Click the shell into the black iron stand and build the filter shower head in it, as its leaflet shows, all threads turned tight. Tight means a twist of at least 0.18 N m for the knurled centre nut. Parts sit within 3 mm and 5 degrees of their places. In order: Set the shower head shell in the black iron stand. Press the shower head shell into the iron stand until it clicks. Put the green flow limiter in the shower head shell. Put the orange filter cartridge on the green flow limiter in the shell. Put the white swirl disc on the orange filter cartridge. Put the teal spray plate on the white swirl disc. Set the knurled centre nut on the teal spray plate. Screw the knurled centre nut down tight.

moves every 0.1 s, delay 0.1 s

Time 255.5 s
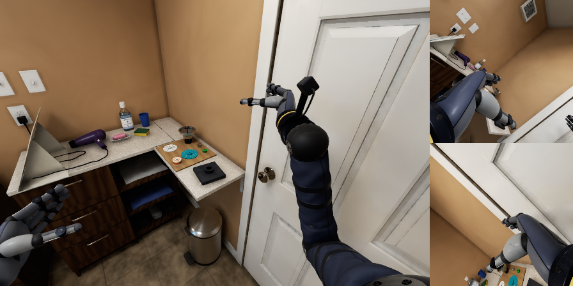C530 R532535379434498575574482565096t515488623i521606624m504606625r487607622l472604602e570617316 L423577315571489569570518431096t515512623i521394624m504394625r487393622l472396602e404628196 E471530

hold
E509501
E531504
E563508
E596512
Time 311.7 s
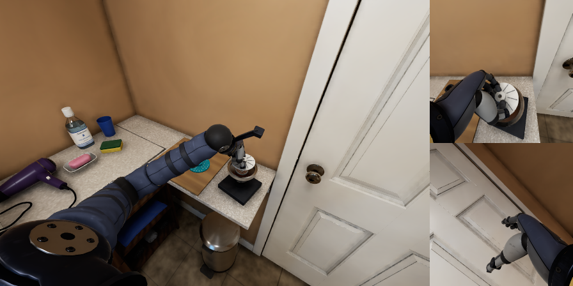C538 R648532274535498594592482465096t515488623i521606624m504606625r487607622l472604602e611614211 L528614370538593496490500401011t517472607i518436608m506455564r490458557l478458552e437606329 E533538

L499508500
L499510500
L500514499
L500517500e495503496
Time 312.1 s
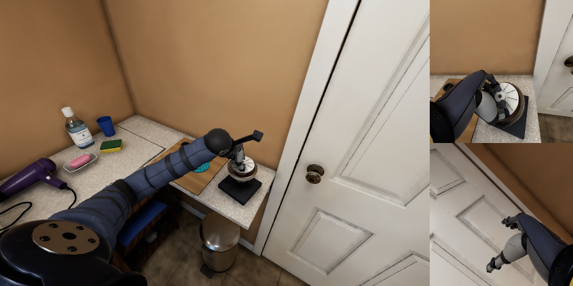C538 R648532274535498594592482465096t515488623i521606624m504606625r487607622l472604602e611614211 L528619370537593496490500400011t517472607i518436608m506455564r490458557l478458552e435608327 E533538

L500516500
L500512500t499499499i501504498
L500506500i500501500
Lt500501500i500499500
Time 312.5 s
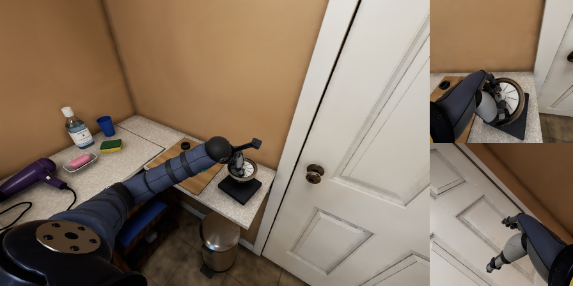C538 R648532274535498594592482465096t515488623i521606624m504606625r487607622l472604602e611614211 L528624370538593496490500400011t517472607i518436608m506455564r490458557l478458552e434609325 E533538

Lt500502500i499498500
Lt500504501i500497500
Lt500504501i500496500
Lt500504500i500497500
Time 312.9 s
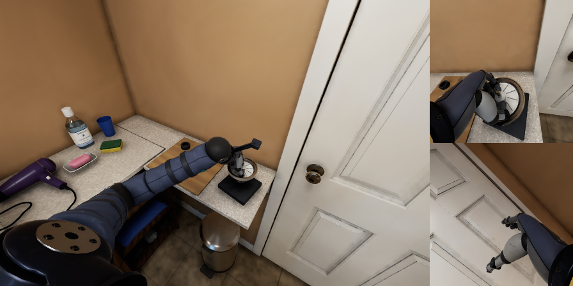C538 R648532274535498594592482465096t515488623i521606624m504606625r487607622l472604602e611614211 L528624370538593496490500400015t517475607i518433608m506455564r490458557l478458552e434609325 E533538

hold
Lt499504500
Lt499504500
L500501498
Lt499504500
hold
L500499498t499505501
L500490498t498505501
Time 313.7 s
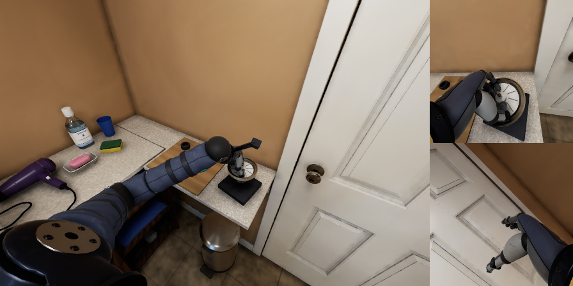C538 R648532274535498594592482465096t515488623i521606624m504606625r487607622l472604602e611614210 L528624370538593496490499400017t517476606i517431608m506455564r490458557l478458552e434609325 E533538

L499479498t497510501i499494500m500501502r500500502l500500502
L494472504501498499500t499506500i499492499m500501505l501502503
R500500500 L486473510500496498500t500502500m500500506r500503504l500501502
L474487518500493497500m500500506r500503504l501502503
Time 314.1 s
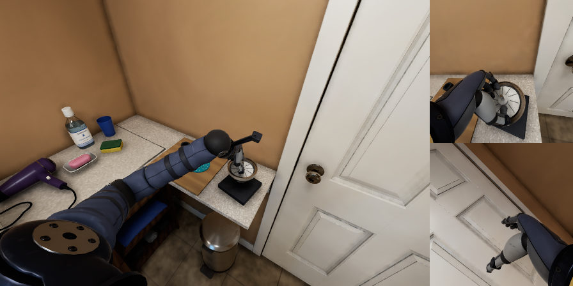C538 R648532274535498594592483465096t515488623i521606624m504606625r487607622l472604602e611614211 L526615371538592497492500400029t515485607i516425608m506456568r490458559l478460554e434605328 E533538

L463502524501490496500m500500505l501502503
L458509527501489496500r500500502
L458511527500489496500r500500502l500500502e467493487
L461516526500490496500
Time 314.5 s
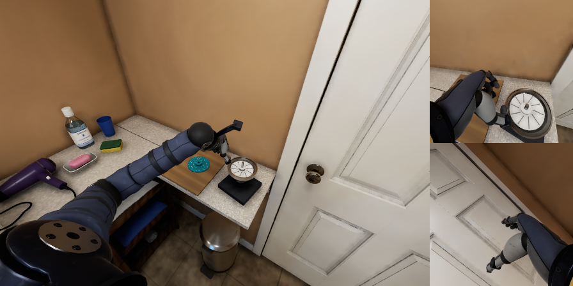C538 R648532274535498594592482465096t515488623i521606624m504606625r487607622l472604602e611614211 L510616382543590503506501400029t515484607i516423607m506456574r490461563l479462557e421603323 E533538

L463521525501491496500r500499501
L465527523501492497500r500499501l500500501
L467531521500494498500r500499501
L471533519500495499500
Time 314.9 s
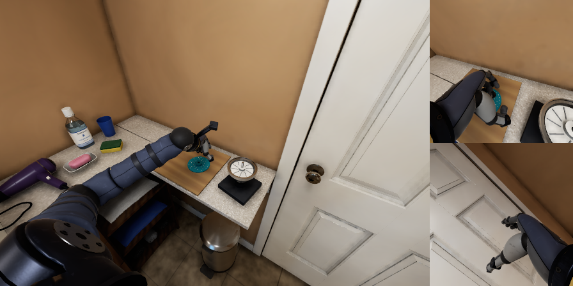C538 R648532274535498594592482465096t515488623i521606624m504606625r487607622l472604602e611614211 L495626393547588509519500402029t515484607i516423607m506456574r490460565l478461559e411603317 E533538

L475532517501496499500
L481525513501497499500
L488516508
L494508504
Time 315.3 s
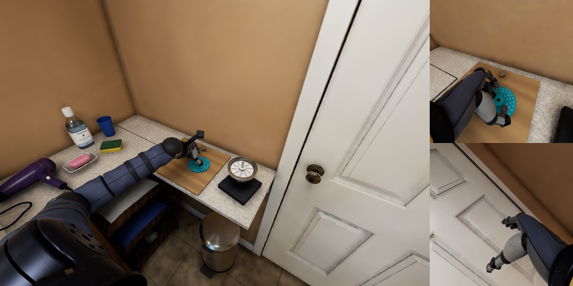C538 R648532274535498594592482465096t515488623i521606624m504606625r487607622l472604602e611614210 L485638399548587512524500403029t515484607i516423607m506456574r490460566l478461559e409604313 E533538

hold
hold
hold
hold
L501509500
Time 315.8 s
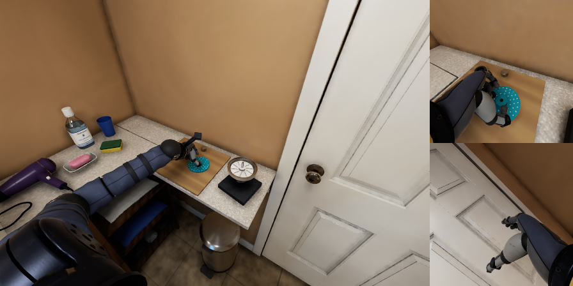C538 R648532274535498594592482465096t515488623i521606624m504606625r487607622l472604602e611614211 L484639400548587512524500403029t515484607i516423607m506456574r490460566l478461559e409604313 E533538

L501519501499499500500e504505498
L500522501
L500517501
L500510500
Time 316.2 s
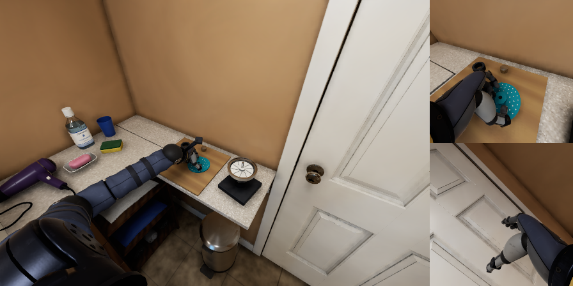C538 R648532274535498594592482465096t515488623i521606624m504606625r487607622l472604602e610615210 L484647401548587512525500403029t515484607i516423607m506456574r490460566l478461559e411607312 E533538

hold
L500500500
Lt501496499i500504500
Lt502488499i501512500
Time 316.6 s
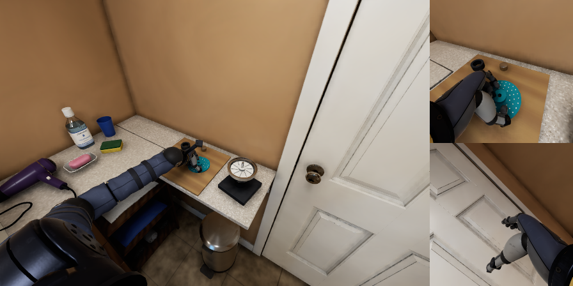C538 R648532274535498594592482465096t515488623i521606624m504606625r487607622l472604602e610615210 L484648401548587512525500403027t516483607i516424607m506456574r490460566l478461559e411607312 E533538

Lt502488500
Lt500499500i500500499
Lt500499499i500500499m500500497r500500498l501499498
Lt500498498i501502498r500500497
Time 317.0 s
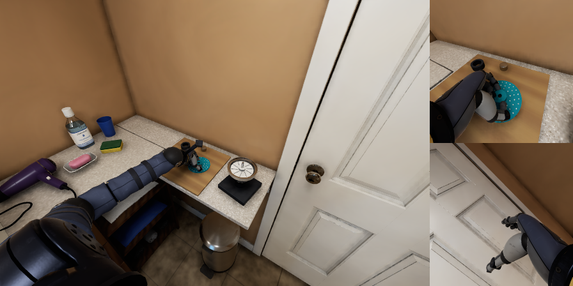C538 R648532274535498594592482465096t515488623i521606624m504606625r487607622l472604602e610615210 L484648401548587512525500403017t517476607i517430607m506456574r490460566l478461559e411607312 E533538

Lt501496499i501504499m500500497l501499497
Lt501495499i501505499m500500497r500500497
Lm500500497r500500497l500500498
Lt500495499m500500497l500500498
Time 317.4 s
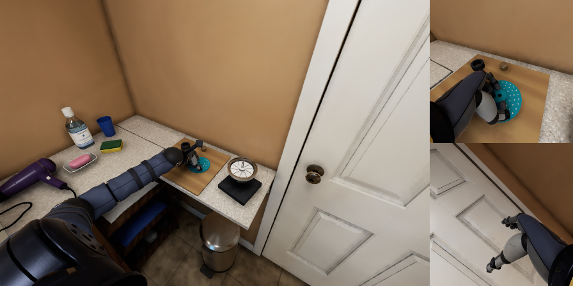C538 R648532274535498594592482465096t515488623i521606624m504606625r487607622l472604602e610615210 L484648401548587512525500403015t517474606i518432607m506456569r490460561l479460556e411607312 E533538

Li500505499m500500497r500500497l500500498
L500498500m500500497l500499498
L501489499m500500497r500499497l500499498
L503478498500501500500
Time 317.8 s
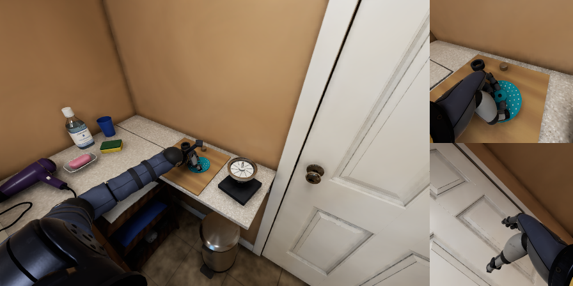C538 R648532274535498594592482465096t515488623i521606624m504606625r487607622l472604602e610615210 L484646400548587512525500403014t517474606i517432608m506456565r490460558l478459553e411607312 E533538

L508470494500502500500m500499498l500499498
L514465489500503500500r500499499
L522462485500505499500
L527460482500506499500
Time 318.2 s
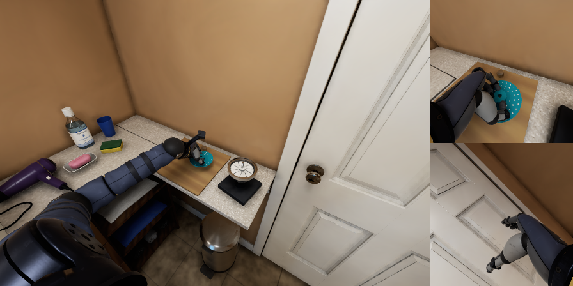C538 R648532274535498594592482465096t515488623i521606624m504606625r487607622l472604602e610615210 L490632396549586510520500402015t517474606i517432608m506455563r490459557l478458551e410604315 E533538

L529461480500506500500i501505498r499499499
L531463479500506500500e513495515
L535469476500506500500e518499516
L538476473500506500500e523504514
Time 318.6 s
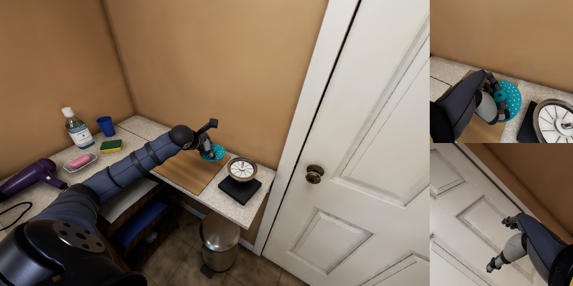C538 R648532274535498594592482465096t515488623i521606624m504606625r487607622l472604602e611614211 L504616386550586506512500401015t517474606i517432607m506455563r490458556l478458551e416602321 E533538

L540485472500506500500
L541492472500505500500
L537497474500504500500
L531500479500504500500
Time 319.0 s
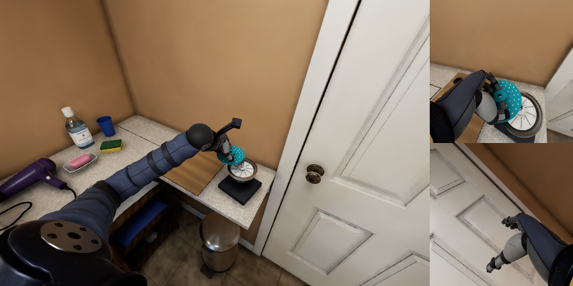C538 R648532274535498594592482465096t515488623i521606624m504606625r487607622l472604602e611614211 L521612374550587503505500400015t517474606i517432607m506455563r490458556l478458551e429606325 E533538

L522503485
L514505490499502499500
L507505494
hold
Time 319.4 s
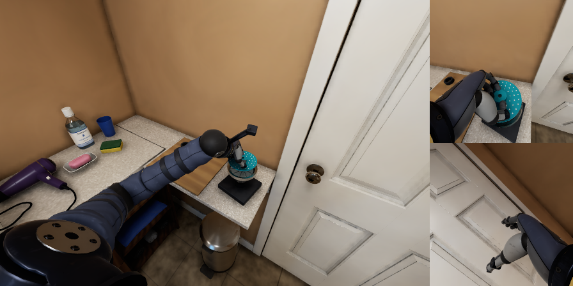C538 R648532274535498594592482465096t515488623i521606624m504606625r487607622l472604602e611614211 L528613369551586500501500400015t517474606i517432607m506455563r490458556l478458551e434609325 E533538

hold
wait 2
L499503500
L499506500
L499509500
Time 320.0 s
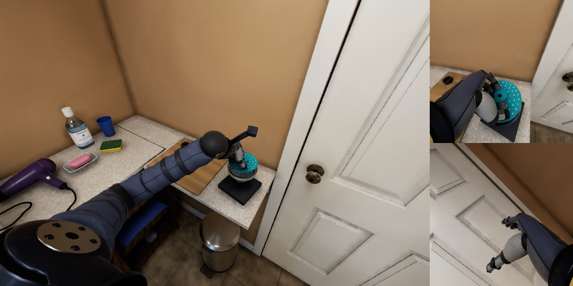C538 R648532274535498594592482465096t515488623i521606624m504606625r487607622l472604602e611614211 L528614369551586500501500400015t517474606i517432607m506455563r490458556l478458551e434610325 E533538

L500512500
L500513500
L500512500t501496499i501504499r500499500
L500507500501500500500t500499500i500501500r500499500
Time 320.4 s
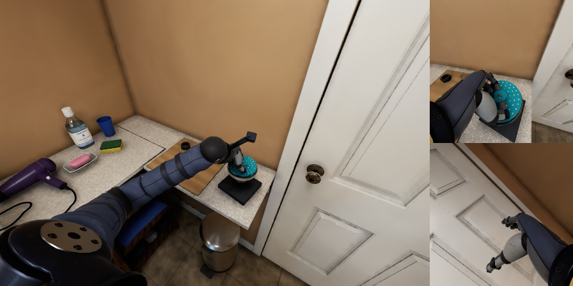C538 R648532274535498594592482465096t515488623i521606624m504606625r487607622l472604602e611614211 L528619369551586500501500400015t517474606i517432607m506455563r490458556l478458551e432611323 E533538

Lt500501500i500499500r500501500
Lt500502500i500498500r500501500
Lt499504501i499497500
Lt499505501i499496499
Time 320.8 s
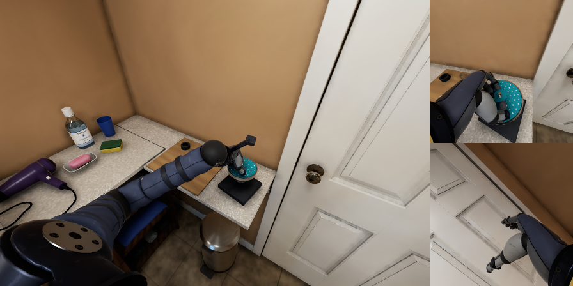C538 R648532274535498594592482465096t515488623i521606624m504606625r487607622l472604602e611614211 L528621369551586501501500400018t517476607i517430608m506455563r490458556l478458551e432612322 E533538

Lt499504500i499497500m500500501r500500501l500500501
Lt500502499i500498500m500501505r500500503l500502504
Lm500502507r500501503l500501503
Lm500501507r500501507l501502505
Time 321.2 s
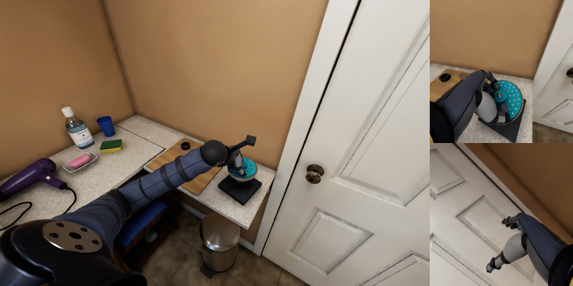C538 R648532274535498594592482465096t515488623i521606624m504606625r487607622l472604602e611614211 L528621369551586501501500400023t516480607i517427608m506456566r490458558l478460553e432612322 E533538

Lm500500506l501500503
Ll500500503
Lr500500502l500500502
L500498500m500500501r500500502e500496503
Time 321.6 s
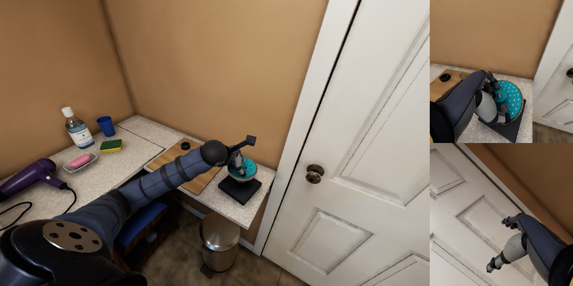C538 R648532274535498594592482465096t515488623i521606624m504606625r487607622l472604602e611614211 L528621369551586501501500400023t516480606i517426608m506457573r490459564l478460557e432612322 E533538

L500488500
L500478499l501500501
L501475499
L501479499
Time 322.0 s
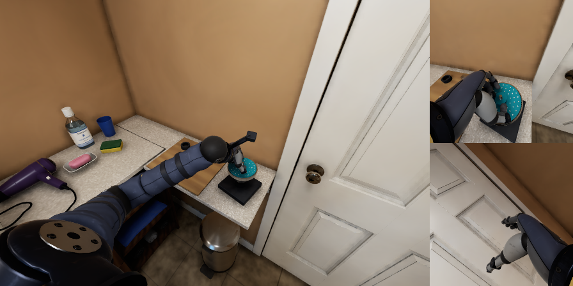C538 R648532274535498594592482465096t515488623i521606624m504606625r487607622l472604602e611614211 L528614369551586501501500400023t516480606i517426608m506457574r490459566l479461559e434609325 E533538

L500487500
hold
hold
hold
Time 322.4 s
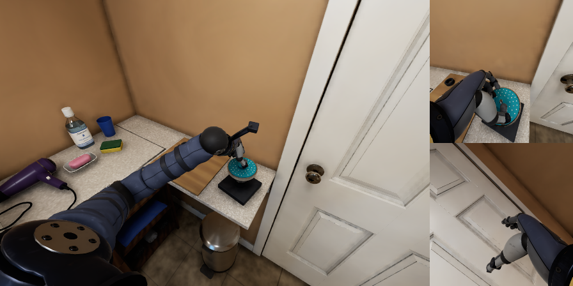C538 R648532274535498594592482465096t515488623i521606624m504606625r487607622l472604602e611614211 L528610369551586501501500400023t516480606i517426608m506457574r490459566l479460559e435608327 E533538

hold
Lt500501501i500499502m500500501
Lt501505508i500492510m499499511
Lt502515516i501480517m499486535
Lt500525515i503473513m499463546
Lt499525508i506479505m501443536
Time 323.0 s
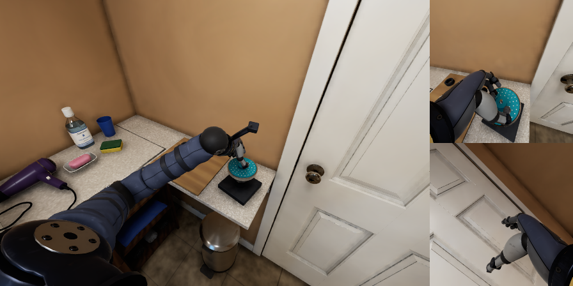C538 R648532274535498594592482465096t515488623i521606624m504606625r487607622l472604602e611614211 L528610369551586501501500400044t518490619i517410623m505451600r490459566l479460559e435608327 E533538

Lt499516502i505490500m501452516
Lt498506499i504497499m501472502
Lt498503499
Lm500496500
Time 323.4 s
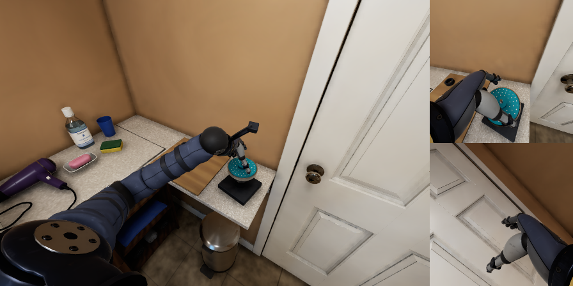C538 R648532274535498594592482465096t515488623i521606624m504606625r487607622l472604602e611614211 L528610369551586501501500400096t515511623i523397625m506395625r490459566l479460559e435608326 E533538

hold
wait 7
L498491504500499501500t500490502i501502500m500505500
L494483509499499502500t500483502i501509500m500512500
L485488521499497503500t500484501m500511500
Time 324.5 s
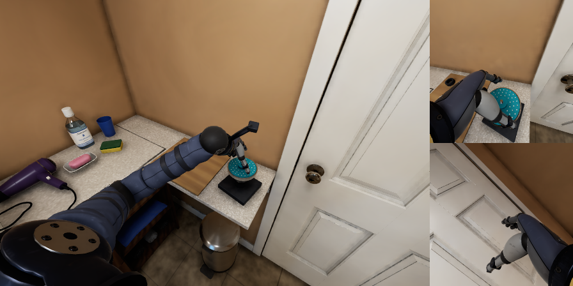C538 R648532274535498594592482465096t515488623i521606624m504606625r487607622l472604602e611614211 L528609370550587501502500400096t515511623i523400626m506395626r490459566l479460559e435607327 E533538

L476498533499496505500t500489500i500505499m500511500
L472502540499495506500t500490500i500507499m500512500
L470503542499494507500t500486500i500509500m500512500
L471504541499495507500i500510500m500512500e493486507
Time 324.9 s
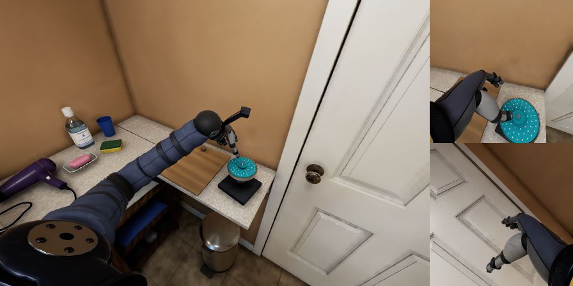C538 R648532274535498594592482465096t515488623i521606624m504606625r487607622l472604602e611614211 L517606385543590502509499400063t515490625i524412626m506412626r490459566l479460559e433601331 E533538

L471503541500495507500t500497500i500511500m500511500e494486507
L471504541500494507500t500498500i500509500m500505500e498488506
L471507540500494507500m500504500
L472513539499495506500t500497499i500501499m500502499
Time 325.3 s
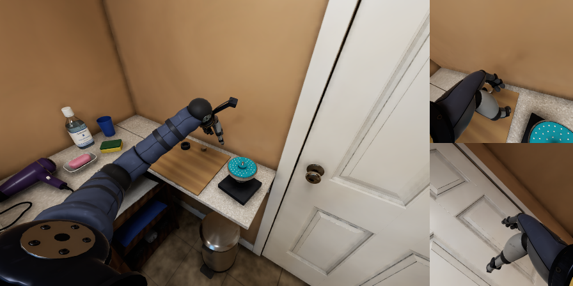C538 R648532274535498594592482465096t515488623i521606624m504606625r487607622l472604602e611614211 L505608401534594504515499401045t515483625i524423626m506424626r490459566l479460559e431596333 E533538

L474520537500495506500t500499500i500500499m500501500
L478529532500495505500
L481536527500496505500
L484540523500497504500
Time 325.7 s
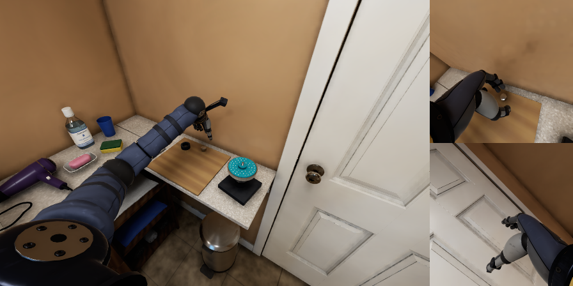C538 R648532274535498594592482465096t515488623i521606624m504606625r487607622l472604602e611614210 L493619418525597505523499403041t515481625i524425625m506425625r490459566l479460559e434595335 E533538

L488539518500497503500
L492531513
L494521508501499502500
L497510503
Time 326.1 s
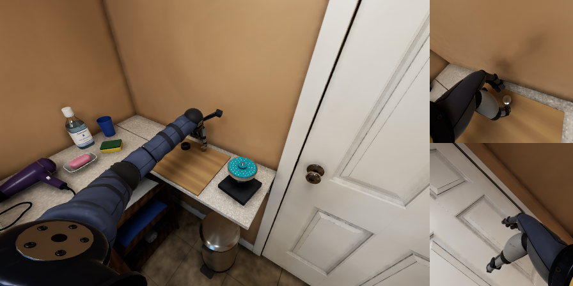C538 R648532274535498594592482465096t515488623i521606624m504606625r487607622l472604602e611614210 L487634426521598505527499404041t515481625i524425625m506425626r490459566l479460559e437598334 E533538

L500503500
hold
hold
L500500500
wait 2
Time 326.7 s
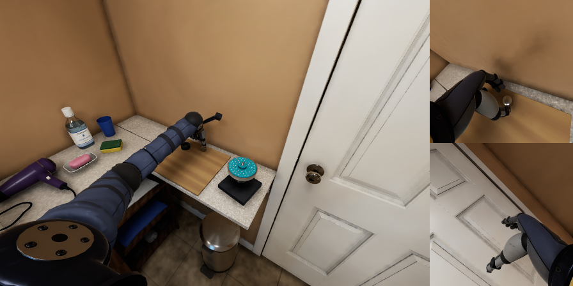C538 R648532274535498594592482465096t515488623i521606624m504606625r487607622l472604602e611614210 L487635426520598506527500404041t515481625i524425625m506425626r490459566l479460559e437598334 E533538

L500510500
L500520500500500499500
L500522500
L499517500
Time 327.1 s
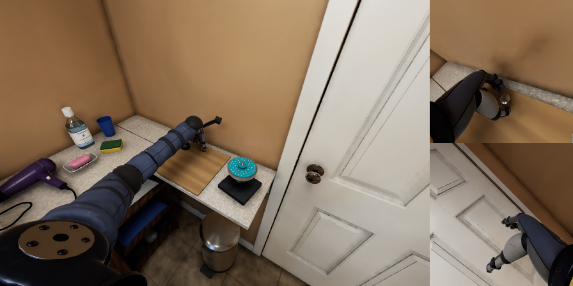C538 R648532274535498594592482465096t515488623i521606624m504606625r487607622l472604602e611614210 L487642427520598506527500404041t515481625i524425625m506425626r490459566l479460559e438600333 E533538

L500510499
hold
hold
Lt500495500i500503501m501505500
Lt500488500i500511501m501512500
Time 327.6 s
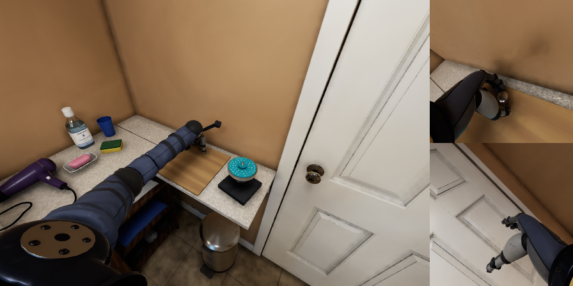C538 R648532274535498594592482465096t515488623i521606624m504606625r487607622l472604602e611614211 L487644426520598506527500404041t515481625i524425625m506425626r490459566l479460559e438601333 E533538

Li500511500m500511500
L500500500t501495499i500503499m500503499
Lt501492498i499503499m499504498r500500498l500500498
Lt501488497i499504499m500506498r500500497
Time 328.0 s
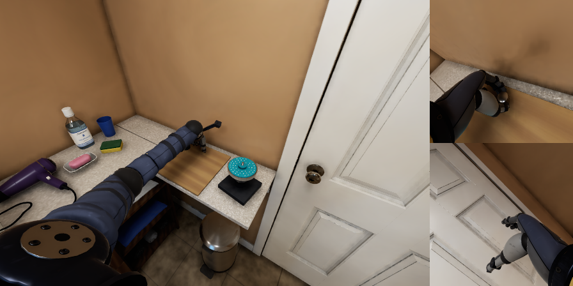C538 R648532274535498594592482465096t515488623i521606624m504606625r487607622l472604602e611614211 L487644426520598506527500404024t515472625i524433625m506433625r490459566l479460559e438601333 E533538

Li499505499l501500497
Li499505499m500506498r500500497
Lr500500497l501499498
Ll500500498
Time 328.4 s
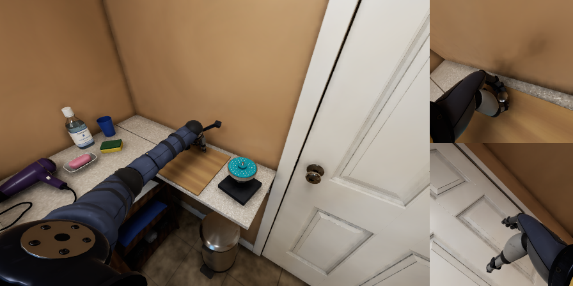C538 R648532274535498594592482465096t515488623i521606624m504606625r487607622l472604602e611614211 L487644426520598506527500404021t515471624i523434625m506434625r490460562l479460556e438601333 E533538

Lt500489497r500500497l500500498
L500498500
L500489499r500499497l500499498e497495503
L502478497500498500500e495492504
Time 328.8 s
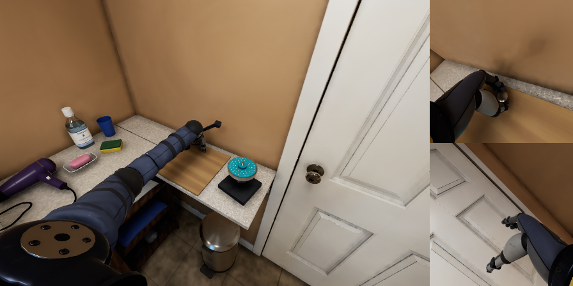C538 R648532274535498594592482465096t515488623i521606624m504606625r487607622l472604602e611614211 L487644426520598506527500404021t515471624i523434625m506434625r490460560l479460554e438601332 E533538

L507470489500495500500
L513466481500491500500t500490497r500499498l500499498
L519464473500488500500
L523464468500486500500
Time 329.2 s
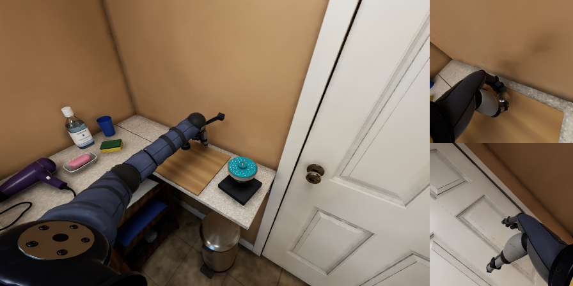C538 R648532274535498594592482465096t515488623i521606624m504606625r487607622l472604602e611614211 L491630421520598508536500407021t515471624i523434625m506434625r490458557l478459551e437598334 E533538

L524464466499485501500r499499499
L525465465499484501500
L526469463499485500500
L527475462499486500500e528497505
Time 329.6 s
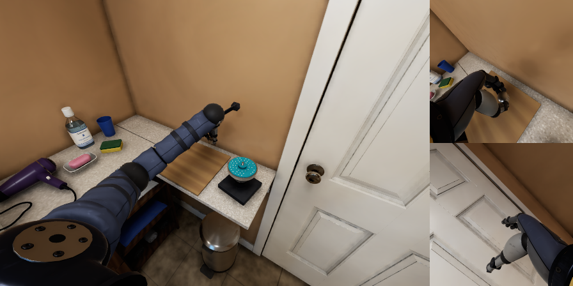C538 R648532274535498594592482465096t515488623i521606624m504606625r487607622l472604602e611614211 L500617408518598512554500416021t515471624i523435625m506434625r490458556l478458551e444598335 E533538

L524483468500489500500e522493506
L521490474500493500500e503475513
L518496476499494500500e491455520
L515497476499493500500e493447520
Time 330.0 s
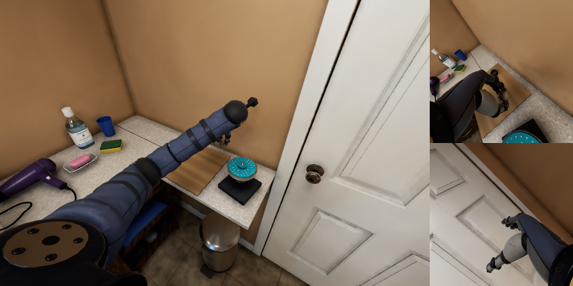C538 R648532274535498594592483465096t515488623i521606624m504606625r487607622l472604602e610614211 L511609393516598515568501426021t515471624i523435625m506434625r490457556l478458551e449588341 E533538

L518498471498493500500e503448516
L523498465498492500500e516447513
L525499464499492500500e524453509
L523500467499492500500e525463505
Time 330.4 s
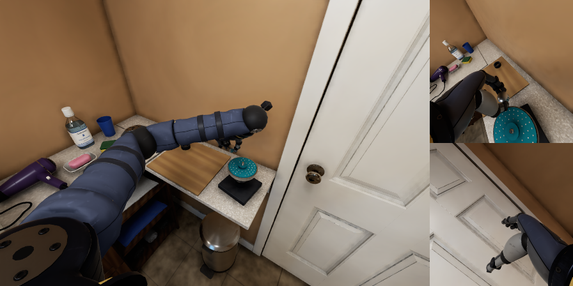C538 R648532274535498594592482465096t515488623i521606624m504606625r487607622l472604602e611614211 L520608379514598516576500435021t515471624i523435625m506434625r490457556l478458551e455567347 E533538

Re500500500 L518502474499493500500e523476501
L512505482499495500500t499490497e517485500
L507505490e509491500
Re499501499
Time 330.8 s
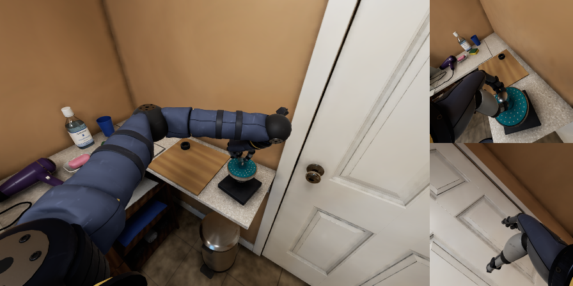C538 R648532274535498594592483465096t515488623i521606624m504606625r487607622l472604602e611614211 L527609369512598517581500442021t514471624i523435625m506434625r490457556l478458551e462559347 E533538

hold
hold
hold
hold
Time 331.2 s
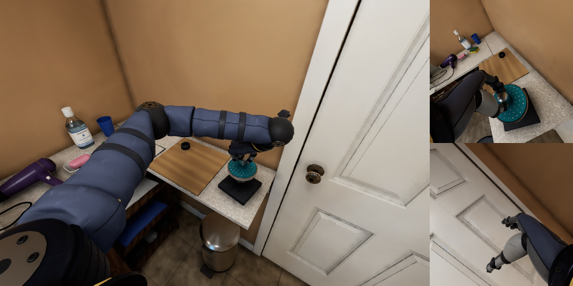C538 R648532274535498594592482465096t515488623i521606624m504606625r487607622l472604602e611614211 L527610369512598517581500442021t513471624i523435625m506434625r490457556l478458551e463558347 E533538

L500503500
L500506500
L500507500e502498500
L500507500e502493501
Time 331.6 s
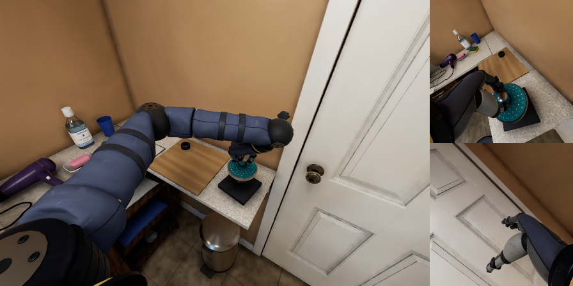C538 R648532274535498594592482465096t515488623i521606624m504606625r487607622l472604602e611614210 L527612369512598517581500442021t513471624i523435625m506434625r490457556l478458551e463559347 E533538

Le501496500
L499502499
hold
hold
L499502499500513500500t501488497i500505498e491487500
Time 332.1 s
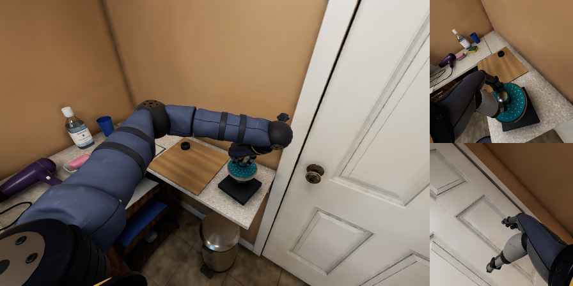C538 R648532274535498594592483465096t515488623i521606624m504606625r487607622l472604602e611614211 L527613369512598517581500442021t514471624i523435625m506434625r490457556l478458551e463557347 E533538

L499502500500528500500i500506498m500507498
L498502501499543500500t501487497e460488499
L498502501499554500500e446497496
Re497500498 L498502501500558500500
